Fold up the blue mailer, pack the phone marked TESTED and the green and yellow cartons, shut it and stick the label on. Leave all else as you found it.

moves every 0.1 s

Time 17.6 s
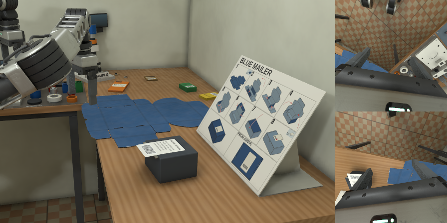C521 R441592506500600500436500577110e439549435 L372585564500600500436500577110e304542584

hold
R500498500 L500497500
R500491500e500491500 L500491500e500491500
R500482500e500482500 L500483500e500482500
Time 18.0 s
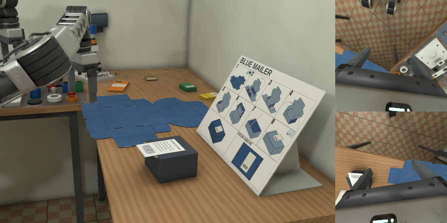C521 R441589506500600500436500577110e439548435 L372582564500600500436500577110e304541584

R500476500e500477500 L500476500e500477500
R500473500e499477501 L500473500e500477499
R500476500e499478500 L500476500e500478499
R500479500e500479500 L500479500e500480500
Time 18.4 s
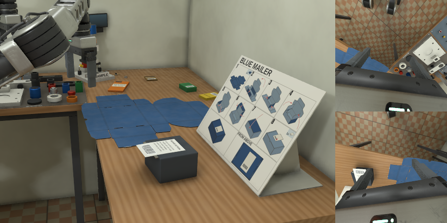C521 R441578506500600500436500577110e439538435 L372572564500600500436500577110e304531584

R500481500e500480500 L500481500e500480501
R500482500e501480500 L500482500e500480501
R500487500e501482499 L500487500e500482501
hold
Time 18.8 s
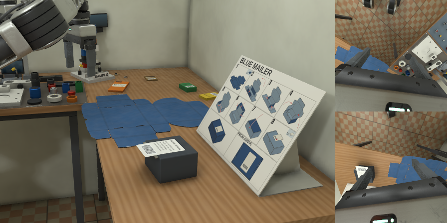C521 R441571506500600500436500577110e439530435 L372565564500600500436500577110e304522584

hold
L500500500
hold
hold
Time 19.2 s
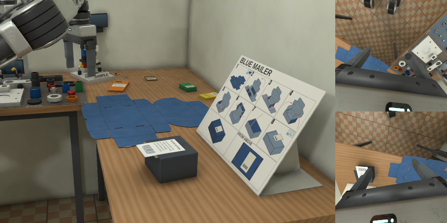C521 R441572506500600500436500577110e439529435 L372565564500600500436500577110e304522584

R506522507500502500473
R512546514500505500460
R515557516500506500460
R514556516500506500460e508519515
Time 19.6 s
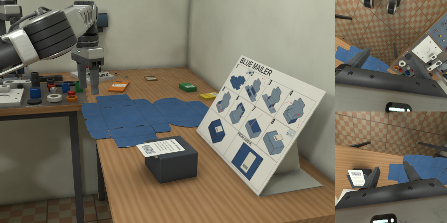C521 R446590512500600500441500581050e442535439 L372565564500600500436500577110e304522584

R514555516500506500463e507519517
R515555516500506500464e506521518
R515555516501506500500
R514551515501505499500
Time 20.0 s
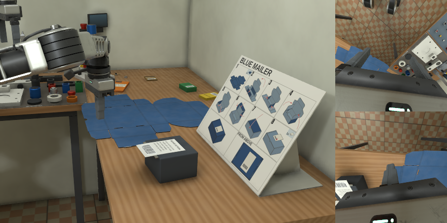C521 R452614518499600500448500586000e445545447 L372565564500600500436500577110e304522584

R508532510500503499500
hold
hold
R500499499
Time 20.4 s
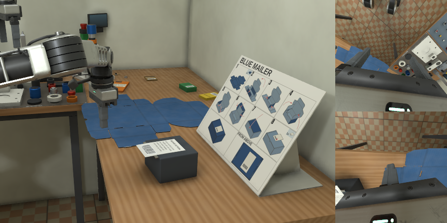C521 R454619520500600500450500587000e446549450 L372565564500600500436500577110e304522584

hold
hold
B502500504
B510500514
B520501529
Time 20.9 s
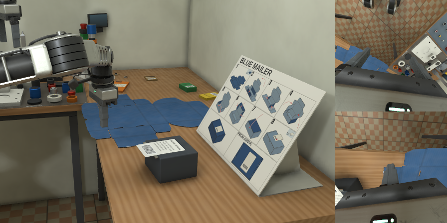C521 R454619523500600500448500586000e447549453 L371565565500600500434500575110e303522585

R501501502 B531501544
R500501503 L500501502 B539502557
L499500501 B545502566
R499500501 B548503571
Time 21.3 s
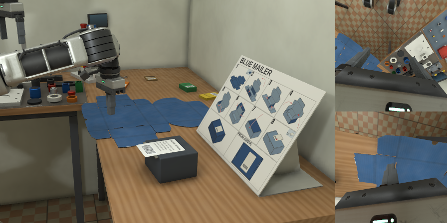C521 R456619553500600500436500576000e460549483 L368565582500600500423500564110e297522590

B549503572
B547503570
B543503564
B537502554
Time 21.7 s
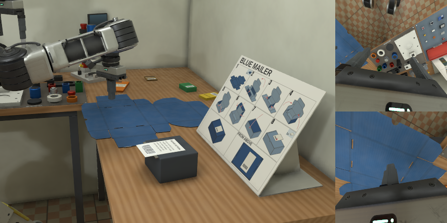C521 R450619593500600500421500562000e469549525 L358565602500600500412500547110e287522596

B529501542
R501500499 B519501528
L501500499
R501499498 B502500496
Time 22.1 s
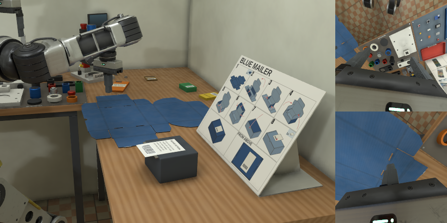C521 R445619609500600499416501554000e470549543 L353565611500600500408500539110e283522598

B502500483
B506500471
R501501500 L501500501 B509500459
B511499448
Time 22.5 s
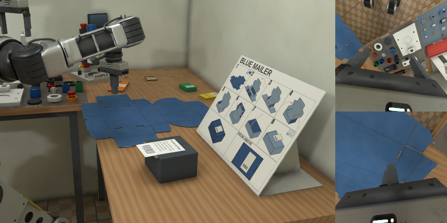C521 R454619603500600500420501561000e473549536 L362565612500600500411500546110e291522605

B513499439
L501500500 B514499432
R500500500 B515499427
B516499424
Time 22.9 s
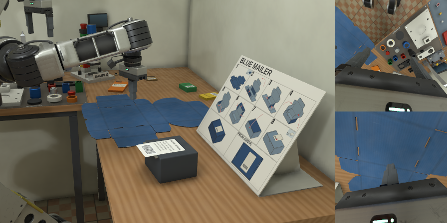C521 R473619587500600500434500575000e479549517 L385565614500600500422500563110e314522621

B516499423
B516499424
L500500499 B515499427
B514499432
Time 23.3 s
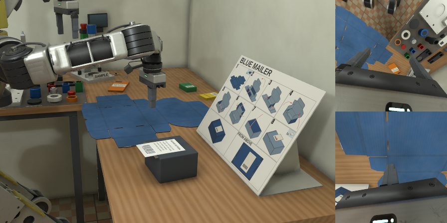C521 R490619567500600500450500587000e481549494 L408565611500600500436500577110e344522633

B512499439
B510499448
B508500459
L499500501 B506500471
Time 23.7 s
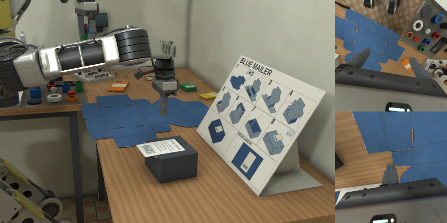C521 R500619547500600500466500594000e479549479 L428565605500600500450500587110e366522638

R500500501 B504500483
R500500502 L499500501
hold
hold
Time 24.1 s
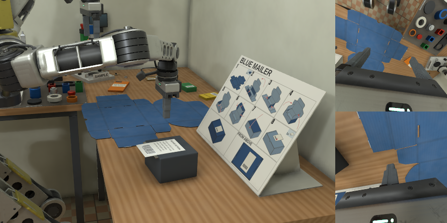C521 R502619543500600500470500595000e479549476 L432565603500600500454500589110e370522638

hold
hold
L513518512500502500482
L526535525500503500463
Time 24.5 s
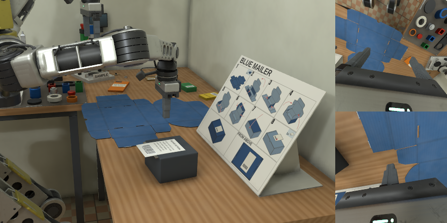C521 R502619543500600500470500595000e479549477 L434567605500600500455500589099e371523639

L532544531500504500500
L531543530500504500482e518518505
L530542529500504500500e519517503
L531542530500504499481e521519502
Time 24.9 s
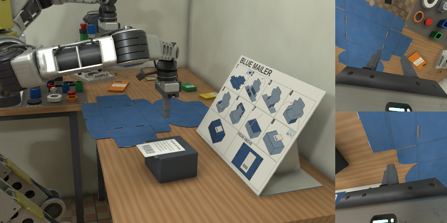C521 R502619543500600500470500595000e479549477 L447586618499600500460500592055e379532641

L531543530500504499500
L531543530501504500482
L531542529501504500500
L531542529500504499482
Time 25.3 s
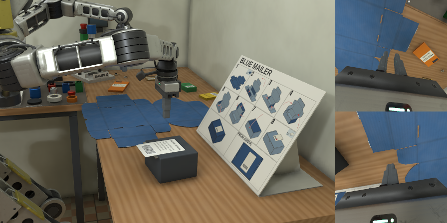C521 R502619543500600500470500595000e479549477 L459602629499600500465500594018e390542641

L529539528500504499500
L526534525501503499500
L518523516501502499500
L510513509
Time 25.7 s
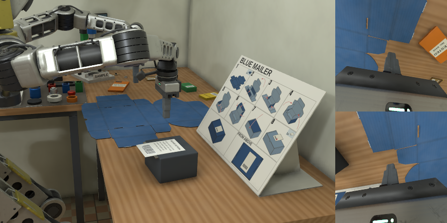C521 R502619543500600500470500595000e479549477 L471618640499600500470500595000e400552637

hold
hold
hold
hold
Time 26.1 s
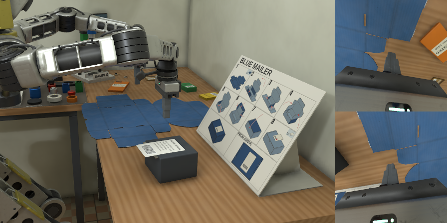C521 R502619543500600500470500595000e479549477 L472619641500600500470500595000e401553637

R500517503 L502517499
R499533505500501500500 L503532497500501500500
R499536504 L503536497
R500527503 L502527498e506512497
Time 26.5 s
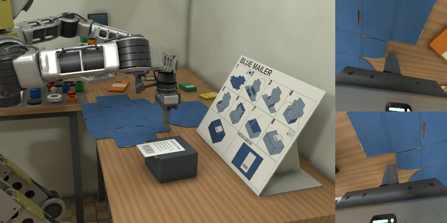C521 R502631544500600499471501596000e480554479 L473631640500600500471500596000e403558636

R500520502501500500500 L501521499e505509497
R500517501 L501516500e503507498
R500510500 L500509499e501503499
L500505500
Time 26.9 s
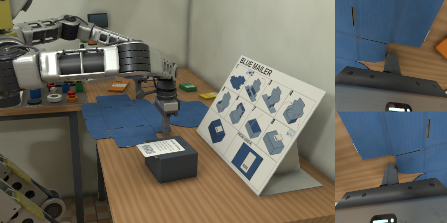C521 R502636545500600500471500596000e480557480 L473636640501600500471500596000e404560635

hold
hold
R498503505 L501503495
R497500509 L502500491
R496496510 L503496490
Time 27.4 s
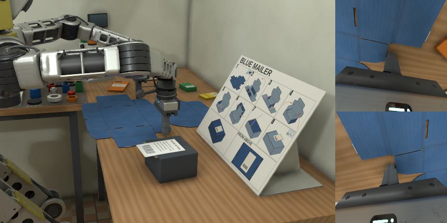C521 R501636546500600500471500596000e480557482 L473636638500600501471499596000e404560635

R498490504 L502491495
R498485504 L502486495
R498484506 L502484493
R498485507 L503485492
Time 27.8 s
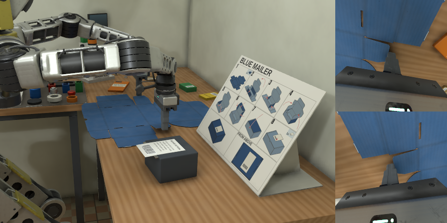C521 R501631547500600499471501596000e480555482 L474631637500600501471499596000e404558635

R498485509 L503486491
R497487510 L503487490
R497490508 L503491492
R500500499e500497498 L500501501
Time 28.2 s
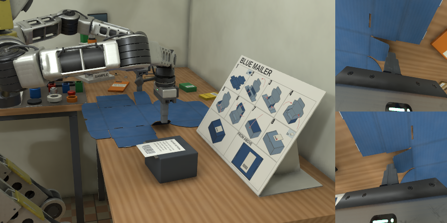C521 R500626549500600499471501596000e479553483 L474626635500600501471499596000e404555634

R503511489 L497512510
R504521489 L496522511
R502525495 L498525506
R499515502 L501514499
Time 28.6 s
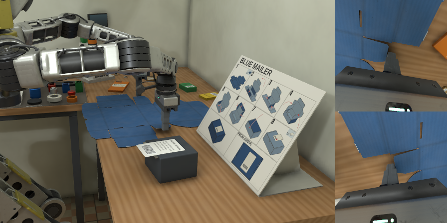C521 R501633546500600500471500596000e480556481 L473633638500600500471500596000e404559635

R498500505 L502499494
R498487507 L502487492
R497482510 L503483490
R496481513 L504481486
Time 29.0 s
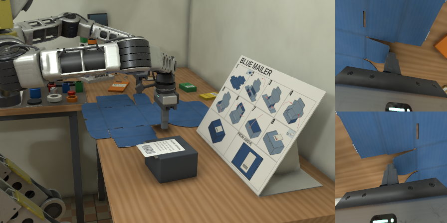C521 R501630548500600500471500596000e480554483 L474630636500600501471499596000e404557635

R495482516 L505483483
R494485519 L506485480
R493488522 L507488478
R492492525 L508493474
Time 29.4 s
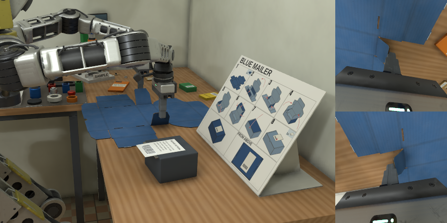C521 R498623555500600500471500596000e479552488 L476623629500600501471500596000e406554633

R492495526 L508495474
R492498526 L508498474
R492503525 L508503475
R492508523e495504524 L508509476
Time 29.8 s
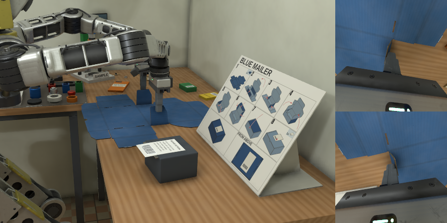C521 R495622566500600500471500596000e477553498 L480622618500600500471500596000e410553629

R493513522e494506523 L507514478
R494517518 L505518483e508506491
R496520514 L504520486e507507492
R497520509 L503519491e506509494
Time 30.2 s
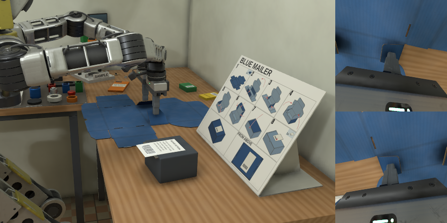C521 R493629574500600500471500596000e475556506 L482629610500600500471500596000e413556624

R498518506 L502518494e505511496
R499511503 L501511498e502505498
hold
hold
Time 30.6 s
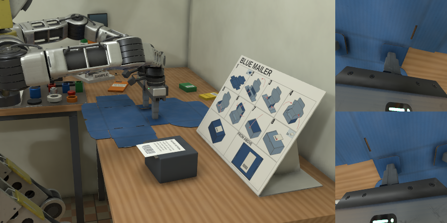C521 R492633575500600500471500596000e475559508 L482633609500600500471500596000e415558623

hold
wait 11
R500482500 L500482501
R498463496 L496463502
R488458486 L482458504
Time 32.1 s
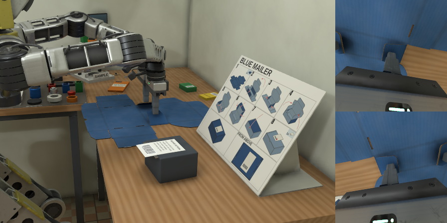C521 R492626575500600500471500596000e475555507 L482626609500600500471500596000e413554624

R475470475 L466470505
R468483469 L455483507
R465492466 L451492508
R465501463 L450502510e459490526
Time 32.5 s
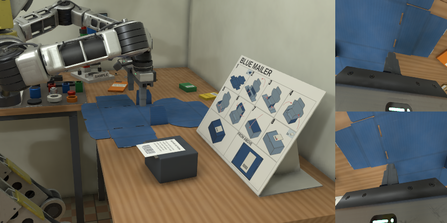C521 R479617563500600501471500596000e477546493 L465617612501600500471500596000e399545636

R467509461e502493467 L451509513
R470515460e501496470 L452514515
R471518461e501499472 L454517516
R471519461 L454519516
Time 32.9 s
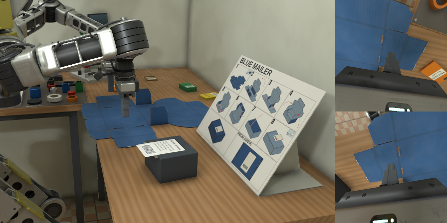C521 R466622547500600501471500596000e478544479 L444622618501600500471500596000e381545646

R472519461 L456519515
R475519464 L460520514e459520514
R479520470 L466521512e466522510
R487521483 L479521508
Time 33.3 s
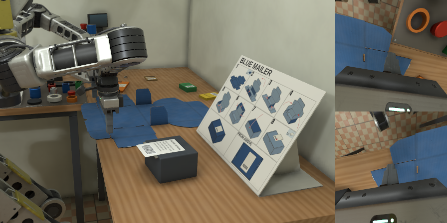C521 R455631532500600501471499596000e477547469 L427631624501600500471500596000e364552652

R495519494 L492519503
R500512499 L499512500
hold
R500501500
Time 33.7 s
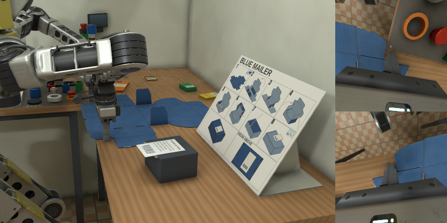C521 R454636530500600500471500596000e478550469 L425636625500600500471500596000e364554652

hold
R500501501 L501501499
R499501505 L502501495
R497500509 L503500491
R498495508 L503496492
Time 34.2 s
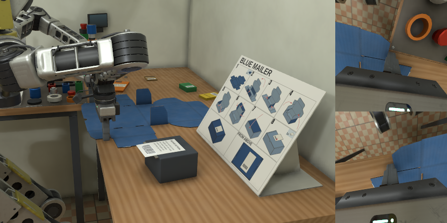C521 R453636532500600499471501596000e478550472 L426636623500600501471499596000e365554652

R499490504 L502491496
R499486505 L502486495
R498485506e498490501 L502485494
R498485507e497489504 L502485493
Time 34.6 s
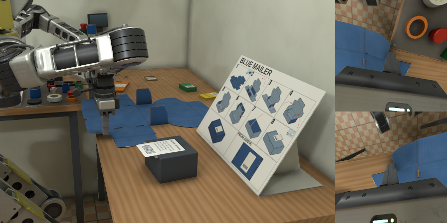C521 R453630533500600499471501596000e478547472 L426630623500600501471499596000e365552652

R498486508 L503486492
R498488509 L503488491
R498491508 L503491492
R501500499 L500501501
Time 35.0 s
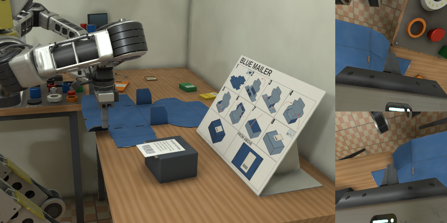C521 R452625535500600499471501596000e477544473 L426626621500600501471499596000e365550652

R504511489 L497512511
R504522489 L497522511
R502525495 L499524505
R500514502 L500514499
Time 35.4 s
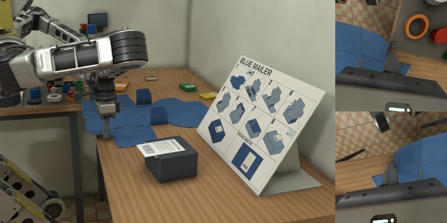C521 R453634531500600500471500596000e478549470 L426634624500600500471500596000e364554652

R498500505 L501499495
R497488508 L502487492e504491498
R497482510 L503483490
R496481513 L504482487
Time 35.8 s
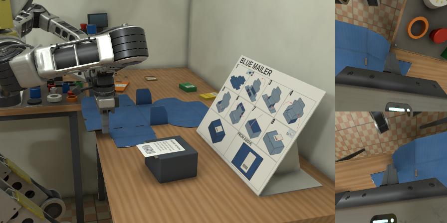C521 R452629534500600499471501596000e478547473 L426629621500600501471499596000e365552652

R496483516 L505483484
R494485519 L506485480
R493488522 L507488477
R493492525e498493524 L508494475
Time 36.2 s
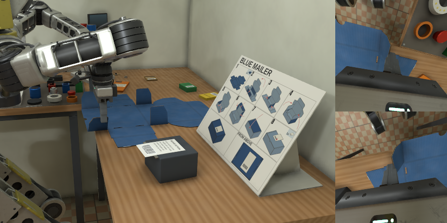C521 R450623542500600500471500596000e477543479 L429623613500600501471499596000e369548650

R492494526e497494527 L508495475
R492498526e497498528 L508498475
R492503525 L508503475
R493509523 L508508476
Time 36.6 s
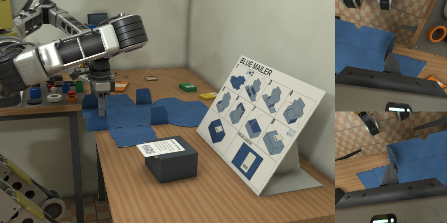C521 R447623553500600500471500596000e476542491 L432623602500600501471499596000e378546647

R493514521 L507513478
R495518518 L506517482e521503492
R496520514 L505520486
R497520509 L503520491
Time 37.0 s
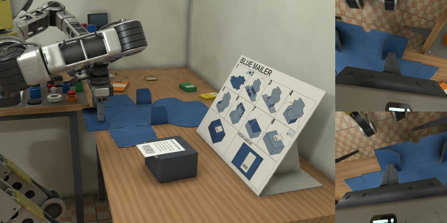C521 R445630560500600500471500596000e476547500 L434630595500600500471500596000e388548644

R498517506 L502518494
R499510503 L501510498
L500504499
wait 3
R500503501
hold
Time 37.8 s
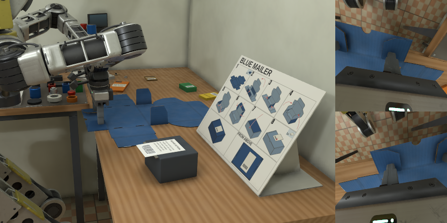C521 R444633561500600500471500596000e475549503 L434633594500600501471499596000e390550643

hold
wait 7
R500489500 L500482501
R500475499 L502461503500500499516
R500467497 L509455510502500493500
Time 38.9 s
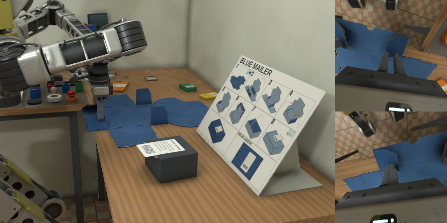C521 R444627561500600500471500596000e475547501 L435623595502600501471500596016e387547644

R499467496500500499518e497479490 L516465516504500488520e480483504
R497470492e496478489 L521481522505500484500e481491505
R496474485500500498523 L522495524505500483518e483500507
R499485477501500497500 L522504525505500483500e485507508
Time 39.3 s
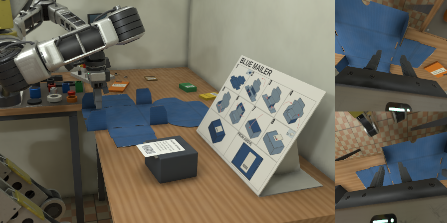C521 R443615556502600501471500596038e474538496 L444616604525597508471500596053e379543646

R503496474501500497500 L520507524505500484500e487510507
R503501482 L512505515504500489500
R502501493500500499500 L504502506
hold
